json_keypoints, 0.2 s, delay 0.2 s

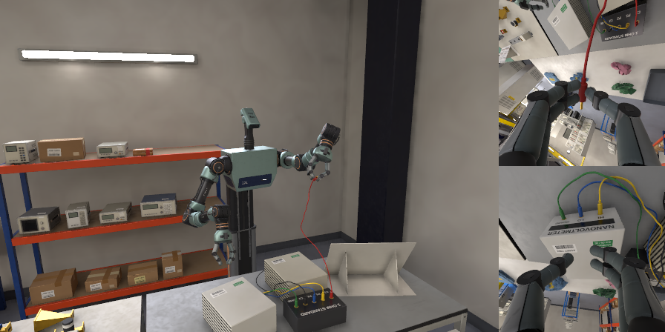R 492 -371 231, 39 -12 -91, 3 99 -12, 24, tips 0 -21 145, 12 20 146, -12 20 147. L 699 -12 634, 25 -57 -78, 51 77 -39, 6, tips 0 13 144, 12 -10 146, -12 -10 145. Base. Camera 1693 -841 939, -87 45 -19, 46 89 -2
{"right": {"points": [446.1, -356.8, 340.4, 491.9, -393.2, 233.4, 493.1, -349.6, 228.0], "thumb": [0.0, -21.1, 145.3], "index": [11.5, 19.7, 146.2], "middle": [-11.5, 20.2, 146.7]}, "left": {"points": [668.8, 56.5, 728.1, 705.8, -2.2, 629.4, 692.7, -21.8, 639.5], "thumb": [0.0, 13.0, 144.4], "index": [11.5, -9.5, 145.8], "middle": [-11.5, -10.0, 145.4]}, "base": [0.0, 0.0, 0.000]}

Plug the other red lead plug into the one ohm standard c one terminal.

{"right": {"points": [446.4, -356.0, 340.5, 492.3, -392.4, 233.5, 493.4, -348.8, 228.1], "thumb": [0.0, -20.8, 145.3], "index": [11.5, 19.6, 146.2], "middle": [-11.5, 20.8, 145.9]}, "left": {"points": [669.6, 57.5, 727.8, 705.1, -3.4, 630.2, 695.0, -18.7, 638.1], "thumb": [0.0, -8.2, 133.4], "index": [11.5, 11.2, 134.9], "middle": [-11.5, 8.5, 135.8]}, "base": [-21.5, -114.9, 0.048]}
